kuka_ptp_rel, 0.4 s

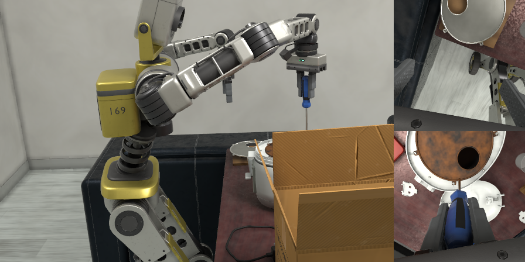R joints 118 0 -110 61 -56 88 11, 493 21 331, -1 -2 -100, -70 72 -1, 24. L joints 132 98 -120 128 93 -103 31, 288 391 241, 0 0 -100, 0 -100 0, 110. Torso joints 396. Base. Camera 97 -1621 817, 3 94 -33, 100 -6 -7

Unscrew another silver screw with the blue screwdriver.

R: PTP_REL {A1 0.66, A2 -3.16, A3 -5.23, A4 -6.43, A5 4.29, A6 -0.34, A7 40.15}
R: GRIP(0.0)
